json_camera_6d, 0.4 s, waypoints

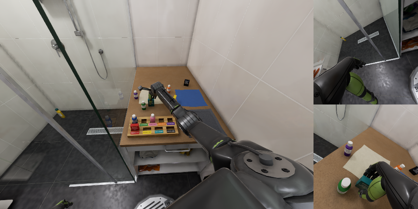R -54 -28 850, -17 74 65, -7 -66 74, 41, tips 15 19 125, 21 75 125, 4 75 125, -13 75 122, -28 78 110. L -403 518 468, 7 84 54, 45 46 -77, 96, tips 15 12 123, 21 -106 124, 4 -106 125, -13 -107 122, -28 -104 102. Base. Head -27 42. Camera 1422, 0 -74 -67
{"right": {"position": [-0.054, -0.028, 0.850], "rotation": [-0.983, -0.082, -0.162, -0.067, -0.665, 0.744], "gripper": 0.041, "thumb": [0.015, 0.019, 0.125], "index": [0.021, 0.075, 0.125], "middle": [0.004, 0.075, 0.125], "ring": [-0.013, 0.075, 0.122], "little": [-0.028, 0.078, 0.110]}, "left": {"position": [-0.403, 0.518, 0.468], "rotation": [0.891, -0.299, 0.340, 0.447, 0.459, -0.768], "gripper": 0.096, "thumb": [0.015, 0.012, 0.123], "index": [0.021, -0.106, 0.124], "middle": [0.004, -0.106, 0.125], "ring": [-0.013, -0.107, 0.122], "little": [-0.028, -0.104, 0.102]}, "base": [0.000, 0.000, 0.000], "head": [-0.471, 0.732]}

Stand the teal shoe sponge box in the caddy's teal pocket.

{"right": {"position": [-0.054, -0.029, 0.850], "rotation": [-0.984, -0.082, -0.161, -0.067, -0.665, 0.744], "gripper": 0.027, "thumb": [0.015, 0.026, 0.125], "index": [0.021, 0.068, 0.125], "middle": [0.004, 0.066, 0.125], "ring": [-0.013, 0.065, 0.122], "little": [-0.028, 0.073, 0.110]}, "left": {"position": [-0.404, 0.518, 0.468], "rotation": [0.891, -0.299, 0.341, 0.447, 0.459, -0.768], "gripper": 0.096, "thumb": [0.015, 0.012, 0.123], "index": [0.021, -0.106, 0.124], "middle": [0.004, -0.106, 0.125], "ring": [-0.013, -0.107, 0.122], "little": [-0.028, -0.104, 0.102]}, "base": [0.000, 0.000, 0.000], "head": [-0.474, 0.730]}
